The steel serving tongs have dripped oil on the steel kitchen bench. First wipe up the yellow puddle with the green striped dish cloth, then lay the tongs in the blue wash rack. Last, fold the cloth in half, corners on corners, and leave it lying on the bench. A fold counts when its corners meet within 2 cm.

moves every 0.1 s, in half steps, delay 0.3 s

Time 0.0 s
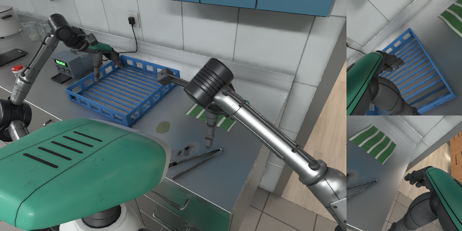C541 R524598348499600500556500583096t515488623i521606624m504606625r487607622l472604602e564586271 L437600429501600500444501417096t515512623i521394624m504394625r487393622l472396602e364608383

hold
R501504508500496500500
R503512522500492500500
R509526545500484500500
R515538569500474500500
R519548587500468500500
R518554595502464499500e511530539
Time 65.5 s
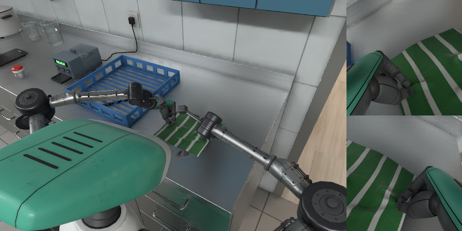C541 R523658396479596516559499581000t515539625i517549625m506543575r490540566l479539559e567607297 L491657419521597485438502422000t516463625i517449625m506456574r490460566l479461560e380608394

Rt501515494i502486495m500500497r500500497l500500497 Lt501481493i503515494m500500497r500500497
Rt502517493i503484493l501500497 Lm500500497r500500497l500500498
Rt502517493m500500497r500500497 Lm500500497r500500497l500500498
Rm500500497r500500497l501501498 Lm500500497l500500498
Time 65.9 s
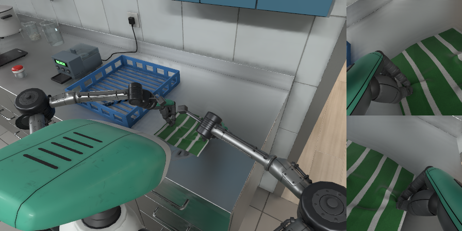C541 R523658396479596516559499581000t515541626i517550625m506543574r490540566l479539559e567607297 L491658419521597485438502422000t516462625i518448626m506456570r490460562l479460556e380609394

Rm500500497l500500498 Lm500500497r500499497l500499498
Rm500500497r500500497l500500498 Lm500500497l500499498
Rm500500497r500500497l500500498 Ll500499498
Rt502517494m500500497l500501498 Lm500499498r499499499
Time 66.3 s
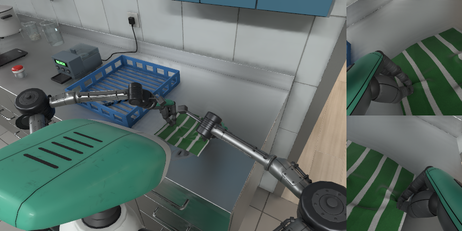C541 R523658396479596516559499581000t515540625i517549625m506544570r490540562l479540556e567607297 L491658419521597485438502422000t518462625i520448626m506456566r490460559l479460554e380609394

R500498500m500500497r500501497l500501498 L502498499l500499499
R500494500m500500497l500501498 L502494499r500499499
R501484502 L500482500r500499499
R500474500t502513496i502489496m500501498r499501499l500501499 L499474498t498486496i498510496
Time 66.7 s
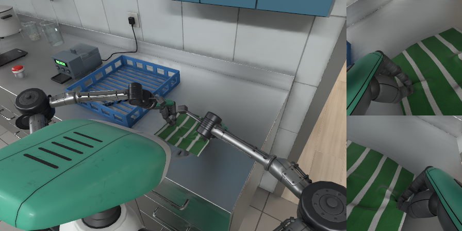C541 R523658396479597516559499581000t514540625i517549625m506544566r490540558l479541553e567607297 L491658419521597485438501422000t518462625i520448626m506455563r490459557l478459551e380608394

R499470498t502511496i502491496 L499470498t498490497i498507497r500499500
R499472498t502513496i502489496m500501499r499501499 L499470498m500500501l501501501
R500478500t502514495i502487495r500502499 L500476500r500500501
R500486500t502516494i502486494 L501486502m500500502
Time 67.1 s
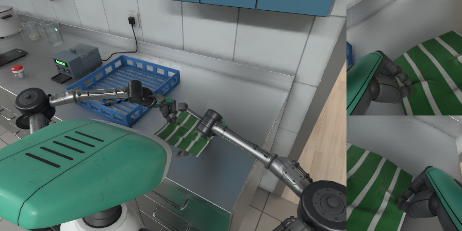C541 R523654396479597516559499581000t514540625i517550625m506544563r490541557l478542551e566606297 L491654419521597485438501422000t517461625i518448626m506455563r490458556l478458551e380607393

R500494500t502506498i501497499m500500501r500501501l500499501 L500494500l500500501
Rt502505499i500498500m500499505r500499504l501498503 Lr500500501
Rt502509497i501494498m500499503r500499502l501499502
Rt502507498i501495498m500500502r500499502
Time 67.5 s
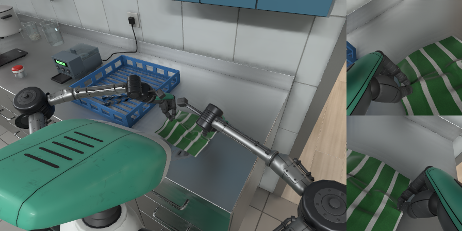C541 R523650396479597516559499581000t513540625i517549625m506545563r490543556l478542551e566605296 L491650419521597485438501422000t516461625i517447626m506455565r490458557l479459552e380607393

Rt501504498i500498499m500500502r500499502l500500502
Rt501502499i500501500m500500504r500499503l500499503
Ri500503501m500499505r500499504l500499504 L500500500
Ri500502501m500500504r500499504l501499503
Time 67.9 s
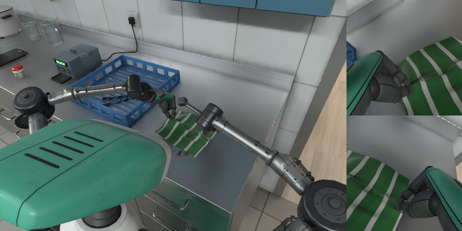C541 R523650396479597516559499581000t514540625i517550625m506544566r490542559l479541553e566605297 L491650419521597485438501422000t516461625i517447626m506455565r490458558l478459553e380607393

Rm500500503l501500503
Rt501507498i500496499m500500501r500500501l501500500
Rt501509497i501493497m500500499r500501499
Rt501508498m500500497r500500497l500500497
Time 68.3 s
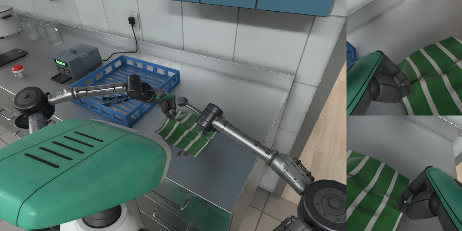C541 R523650396479597516559499581000t514539625i517552626m506543572r490540564l479539558e566605297 L491650419521597485438501422000t516461625i517447626m506455565r490458558l478459553e380607393

Rt501506499i501496499m500500497r500500497
Rm500500497r500500497
Rr500501499l500501499
Rt502504498i501496498
